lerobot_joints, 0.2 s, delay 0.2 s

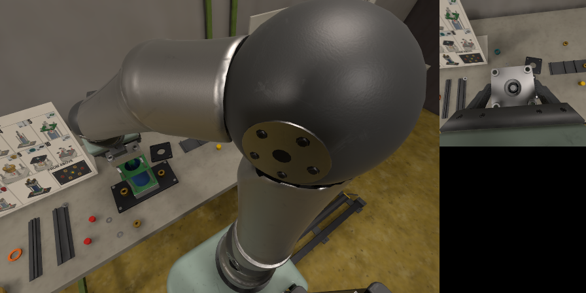R joints -7 -4 22 127 -25 31 48, 446 169 245, 51 1 -86, 1 -100 0, 90. Torso joints 533. Base. Camera -3 110 678, 53 -33 -78, -53 -85 0
{"j1.pos": -6.9, "j2.pos": -3.6, "j3.pos": 22.2, "j4.pos": 126.9, "j5.pos": -25.2, "j6.pos": 31.3, "j7.pos": 47.6, "grip.pos": 82, "t1.pos": 532.9, "forward.pos": 0.0, "left.pos": 0.0, "turn_left.pos": 0.0}

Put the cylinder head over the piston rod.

{"j1.pos": -6.6, "j2.pos": -1.8, "j3.pos": 22.9, "j4.pos": 129.1, "j5.pos": -29.7, "j6.pos": 28.2, "j7.pos": 52.4, "grip.pos": 73, "t1.pos": 533.1, "forward.pos": -0.1, "left.pos": 0.2, "turn_left.pos": 0.0}
